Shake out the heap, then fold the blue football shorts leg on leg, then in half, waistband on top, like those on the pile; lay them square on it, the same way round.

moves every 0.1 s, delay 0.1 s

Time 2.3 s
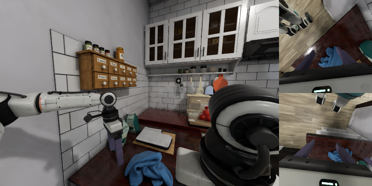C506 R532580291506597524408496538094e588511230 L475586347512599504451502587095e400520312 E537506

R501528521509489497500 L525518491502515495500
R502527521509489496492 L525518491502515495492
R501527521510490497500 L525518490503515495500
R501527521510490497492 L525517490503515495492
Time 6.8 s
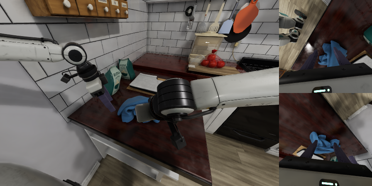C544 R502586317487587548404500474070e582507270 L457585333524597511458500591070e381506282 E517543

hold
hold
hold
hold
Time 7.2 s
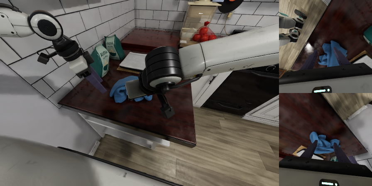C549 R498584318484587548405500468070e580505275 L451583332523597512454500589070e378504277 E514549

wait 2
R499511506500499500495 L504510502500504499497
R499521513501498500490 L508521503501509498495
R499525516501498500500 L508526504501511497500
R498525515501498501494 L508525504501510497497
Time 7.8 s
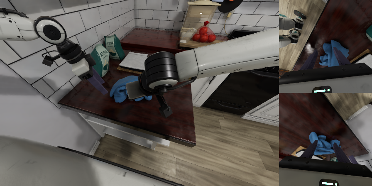C549 R497590321483586548406500467060e579510277 L453589333526596510462500592065e379506280 E514549

R498524514501498501500 L509524504501510497500
R499524514501498500495 L509523504501510497500
R499524515502497500500 L509524504501510497500
R499522514 L508522504502509497500
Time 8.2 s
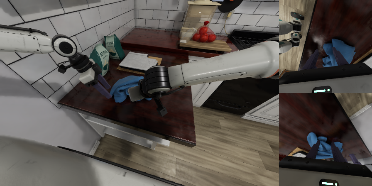C549 R497601328481585548407500464050e578518280 L457600334532595507477501597062e382510286 E514549

R500514508 L505513502501506498500
L501504500501502500497
L500500500
R500499500
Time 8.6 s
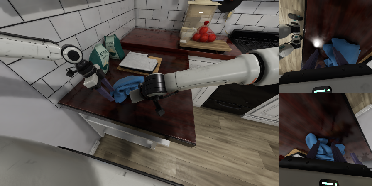C549 R496606331480585549407500462050e577520281 L459605335534594506484500599062e383511288 E514549

hold
hold
hold
R498508505500499501500 L503509500499500500496
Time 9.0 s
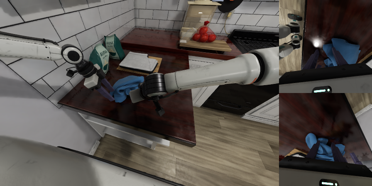C549 R496606331481585549407500462050e577520281 L459605335533594506484499599059e383511288 E514549

R496516510 L506519501499500499491
R495520512 L508523502
R494518512 L508522501
R496514509 L506517500
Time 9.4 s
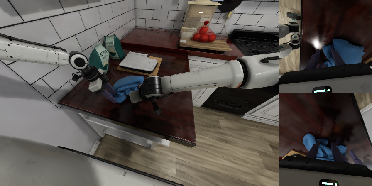C549 R494614336480585549408500462050e574526283 L462614336534594505484501599050e387513293 E514549

R497511507 L504513501
R498509506 L504511501
R498509505 L504510500e508497506
R499506503
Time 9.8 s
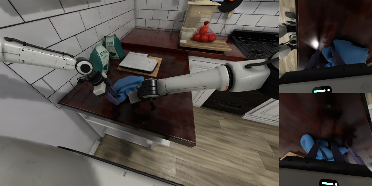C549 R493617339480585549408500462050e572529284 L464618337534594506484500599050e390514296 E514549

L500506499
hold
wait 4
R500504500499500501492 L500504499498500500492
R500504500499500501484 L500504499498500500483
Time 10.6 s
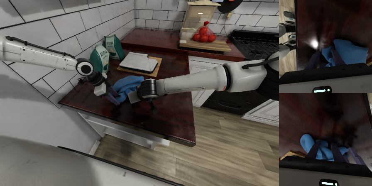C549 R493617339480584550408501462050e572529285 L464618337534594507483499599050e390513296 E514549

hold
R499503500
R499503499499500501497
L499504498
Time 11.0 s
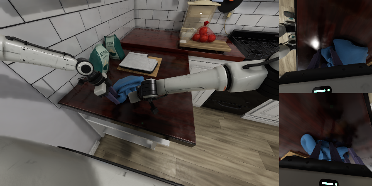C549 R493617339480584550408500462031e572529284 L464618337534594507483499599033e390513296 E514549

hold
hold
R499504499499499500493 L499504498498501500490
hold
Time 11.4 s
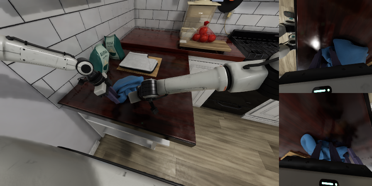C549 R493617339480584550408500462025e572529284 L464618337535594506484499599024e390513296 E514549

L499504497499500501500
R499503499499500501490 L499504497499500501492
R499503499499500501490
L499504498
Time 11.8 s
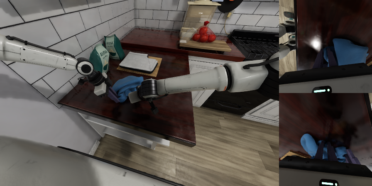C549 R493617339479584550408500462015e572529284 L464618337534594506484499599017e390513296 E514549

hold
R499503499499500500494 L499504498498500500492
hold
R499503499499500500494
hold
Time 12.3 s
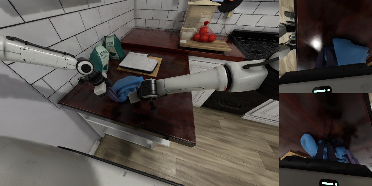C549 R493617339480584550408501462008e572529284 L464618337535594506484500599010e390513296 E514549

R499503499499500501495 L499504498499500501495
L499504498499500501495
hold
L499504498499500500500
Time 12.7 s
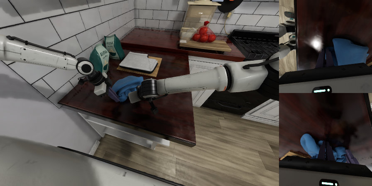C549 R493617339479584550408500462003e572529284 L464618337534594506484500599006e390513296 E514549

hold
hold
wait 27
R504492490497495499500 L493493495499502502500
R509482481495490498500 L487482491499505503500
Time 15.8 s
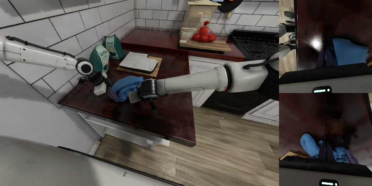C549 R493617338479585549408500461003e573528284 L464617336534594506484500599006e389513295 E514549

R512475478496488498500 L486475491499506502500
R512475478496488498500 L487475492499506502500
R515479480497488495500 L489479494502507502500
R518482481499487493500 L491482496505507502500
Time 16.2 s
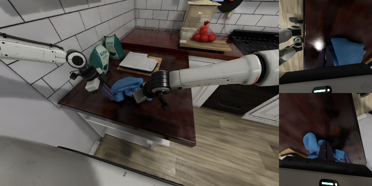C549 R499607329474588540416500445003e583518279 L458607333531595503493500600005e383511288 E514549

R520483481501487493500 L493483497505507502500
R520484481501486493500e516481486 L493483497505508502500
R520484482500486492500 L493484497506508502500
R520484482500487492500 L492484498506508501500
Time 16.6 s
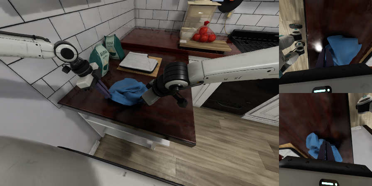C549 R507599321476590536430510429003e590510272 L454600331529595507505491599005e378510282 E514549

R520484481500487492500 L492483498505508501500
R520483483501487492500 L494481498506508502500
R516475490504489492500 L497474501508506501500
R512467497507492492500 L500467505510504500500
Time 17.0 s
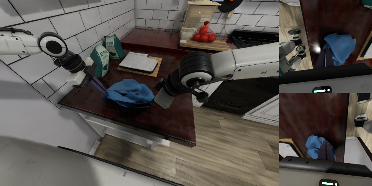C549 R516591313480592533447518417003e597504265 L452591331529595513517482597005e374512275 E514549

R510464500508493491500 L501463507511504499500
R511464501508494490500e498476484 L501463507511504499500
R511464501508494490500e498476483 L501463507511504499500
R511465500508494491500e500480483 L501464507511504500500
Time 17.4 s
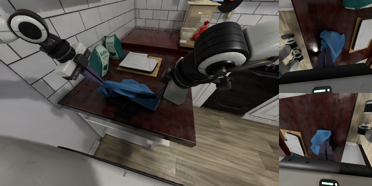C549 R520575313487589543460535415003e597494258 L453575333532591526522466591005e370513270 E514549

R511472500506496492500 L499472506509502500500
R510481500504498493500 L498480505507501500500
R509486501503498494500 L497484505506501501500
R508487500503498494500e510523512 L497484506505501501500
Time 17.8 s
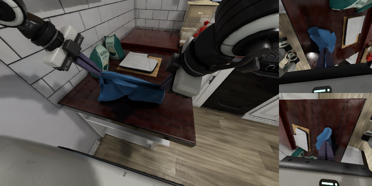C549 R522563313491586550470546416003e597490253 L454564335535587536525454585005e369514267 E514549

R511487500502501495500e516546525 L496486505504500501500
R512494502501503497500e510532516 L496493504
L495499503501499502500
L494500503501499502500
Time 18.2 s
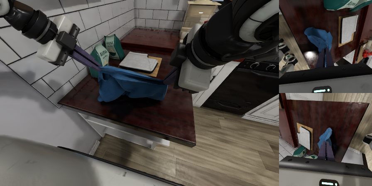C549 R523558314492584553473550417003e602502260 L454559335537585539526451583005e369514267 E514549

hold
hold
R508502499
hold
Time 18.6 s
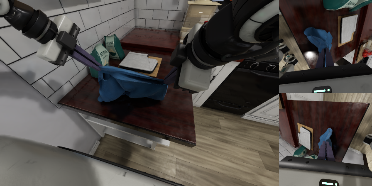C549 R523558314492584554473550418003e602502260 L455559335537585539527450583005e369514267 E514549

hold
hold
hold
hold
